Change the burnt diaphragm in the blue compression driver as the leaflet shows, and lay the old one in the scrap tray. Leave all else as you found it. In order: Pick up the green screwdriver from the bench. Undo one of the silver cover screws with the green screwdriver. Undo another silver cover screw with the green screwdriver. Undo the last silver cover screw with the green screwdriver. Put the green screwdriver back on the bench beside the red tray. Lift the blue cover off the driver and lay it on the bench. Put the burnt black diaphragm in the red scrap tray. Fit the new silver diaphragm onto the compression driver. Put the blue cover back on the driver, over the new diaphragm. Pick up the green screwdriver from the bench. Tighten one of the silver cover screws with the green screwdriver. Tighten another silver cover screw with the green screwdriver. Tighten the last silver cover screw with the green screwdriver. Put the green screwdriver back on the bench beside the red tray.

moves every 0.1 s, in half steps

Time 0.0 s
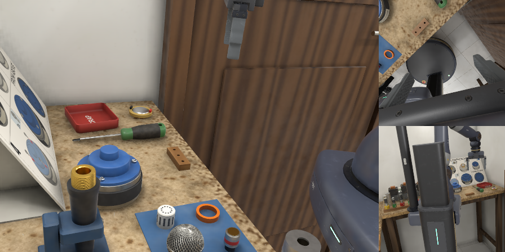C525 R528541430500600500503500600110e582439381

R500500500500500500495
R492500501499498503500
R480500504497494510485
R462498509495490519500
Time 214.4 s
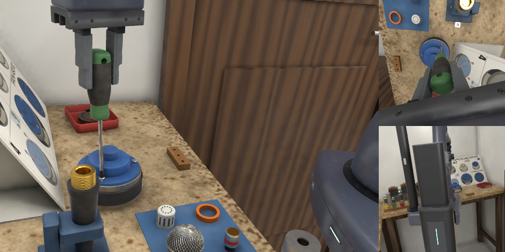C525 R476545374499600500429500430032e552448372

hold
R505502502498548501500
R509502505498596501500
R509502505498612501500
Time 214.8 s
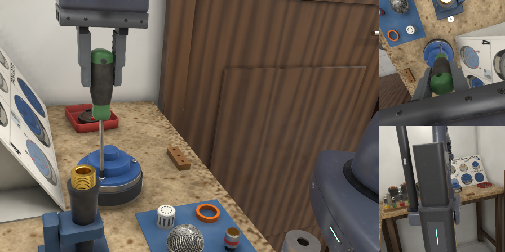C525 R477545375499600500405499469032e552447373

R510502503499612498500
R509502501499614498500
R510502498498614501500
R509502496498616501500
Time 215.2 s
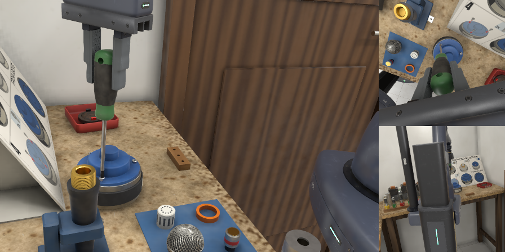C525 R479545375499600501414499551032e554447373

R509502494497616499500
R509502494497614499500
R508502493498616501500
R505502491498612501500
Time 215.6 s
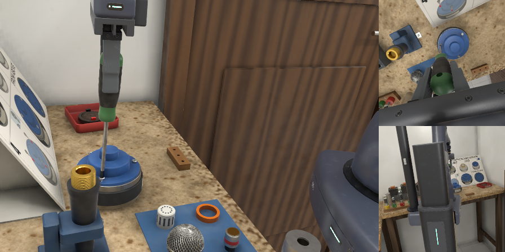C525 R480545374499600501483499599032e555446372

R503502492497612499500
R501502493496612500500
R499502492496614501500
R497502493498616501500
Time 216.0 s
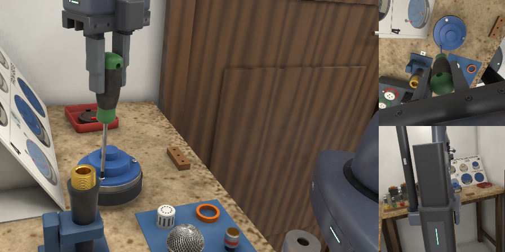C525 R480545372500600501563500577032e554446372

R495502493498612501500
R496502495498612501500
R494502496499614503500
R493502499499614503500
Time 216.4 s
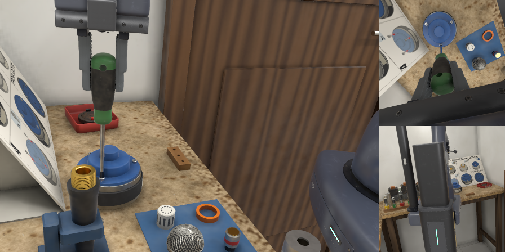C525 R478545371500600501600500504032e553447371

R494502500498616501500
R493502503498614501500
R495500504499604503500
R499494503499564503500
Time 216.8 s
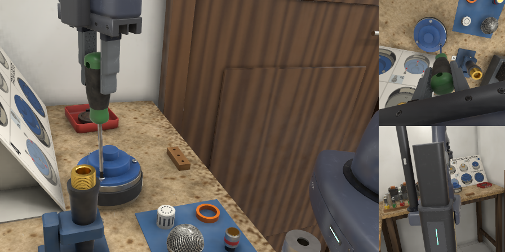C525 R477545371500600500573500432032e552448371

R501488502498516501500
R504488499500456500500
R507494497500410500500
R508498499500392500500
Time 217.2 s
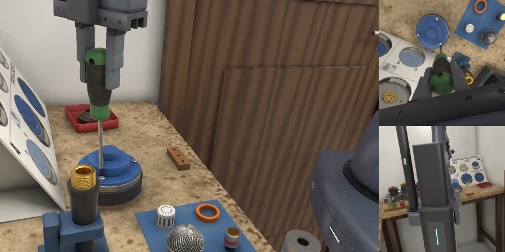C525 R478544371500600500595500468032e553447371

R509498501500388500500
R510498503500388500500
R510498503500388500500
R509498505500388500500
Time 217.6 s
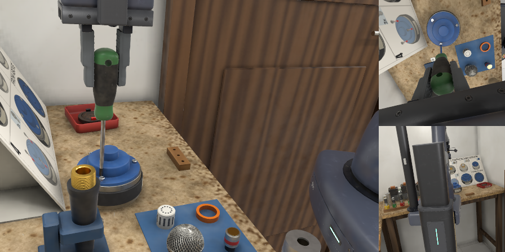C525 R479543371499600500586501550032e554446371

R507500506500386500500
R505500507500390500500
R506498509502390499500
R504498509502386499500
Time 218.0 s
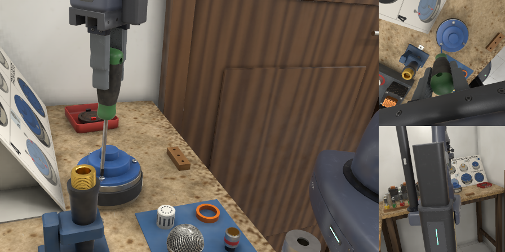C525 R480544373499600500519500598032e555446372

R501498508500386500500
R499498509500390500500
R497498510500386500500
R497498508500388500500
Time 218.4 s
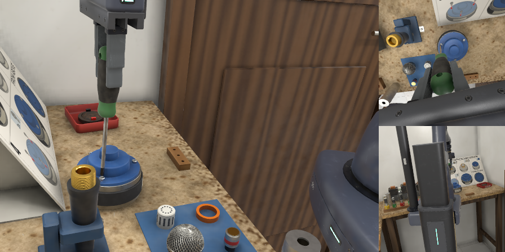C525 R479543375499600500438500578032e555446372

R495500504500386500500
R494500502502390499500
R494498502502388499500
R494498502500388500500
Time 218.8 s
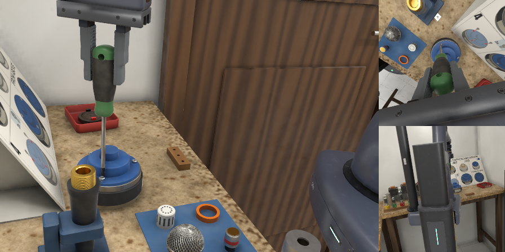C525 R478543375500600500400500505032e554447373

R494498500500388500500
R495498498500388500500
R496500495500396500500
R497506497500434500500
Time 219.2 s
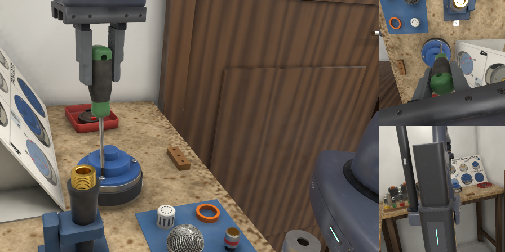C525 R477544374500600500426500433032e552447372

R500512500
hold
R503502501
R503502501
hold
R503502501500508500500
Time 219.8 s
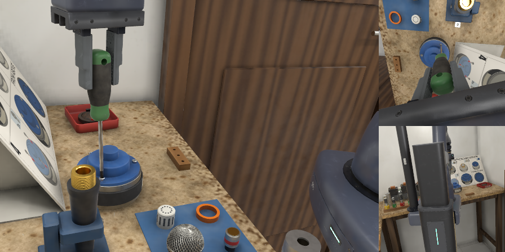C525 R476545374499600500428500430032e552448372

R505502502500546500500
R507502506498590501500
R509502505498610501500
R510502503499612498500
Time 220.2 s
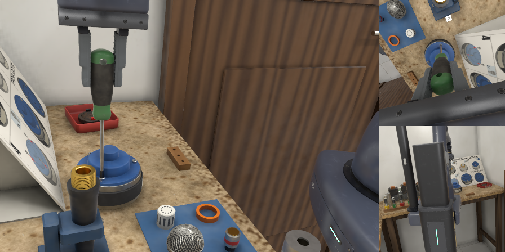C525 R477545375499600500402499479032e553447373

R511502500499614498500
R510502498500614500500
R509502496499614498500
R509502494497612499500
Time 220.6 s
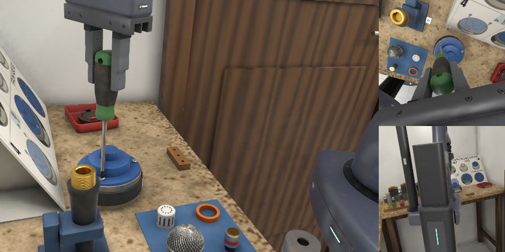C525 R479545375499600501419499559032e554447372

R509502494498616501500
R508502493498614501500
R503502492497614499500
R503502492497616499500
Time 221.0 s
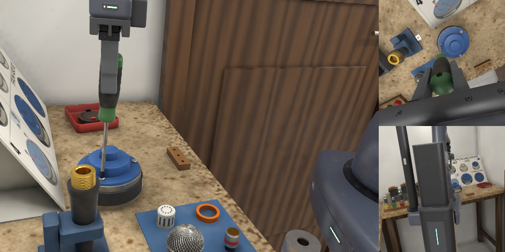C525 R480545373499600501493499600032e554446372

R501502491498614501500
R499502492498614501500
R497502493496616501500
R498502494496614501500
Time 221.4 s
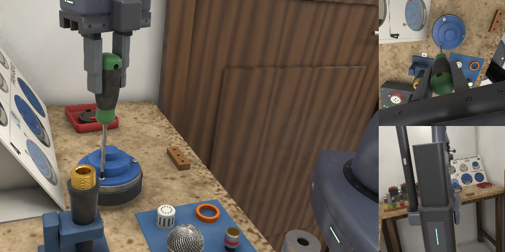C525 R480545372500600501571500571032e554447371

R496502495498614501500
R494502496498616501500
R493502499498614501500
R493502499498614501500
